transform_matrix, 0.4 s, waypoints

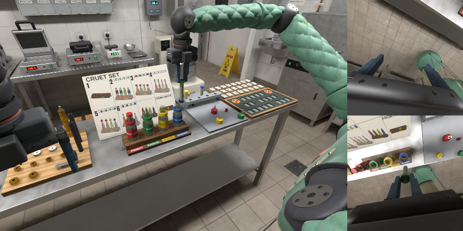R 650 123 1135, 0 0 -100, -21 -98 0, 24. L 440 647 1143, 0 0 -100, 0 -100 0, 110. Base. Camera 142 589 1402, 65 -54 -54, -64 -77 0
right matrix: 0.978 -0.211 -0.004 0.650 -0.211 -0.978 0.000 0.123 -0.004 0.001 -1.000 1.135; gripper: 0.024
left matrix: 1.000 0.000 -0.003 0.440 0.000 -1.000 -0.001 0.647 -0.003 0.001 -1.000 1.143; gripper: 0.110
base: 0.000 0.000 0.000

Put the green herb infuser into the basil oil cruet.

right matrix: 0.978 -0.210 0.001 0.702 -0.210 -0.978 0.004 0.246 0.000 -0.005 -1.000 1.146; gripper: 0.000
left matrix: 1.000 0.000 -0.002 0.440 0.000 -1.000 -0.001 0.647 -0.002 0.001 -1.000 1.143
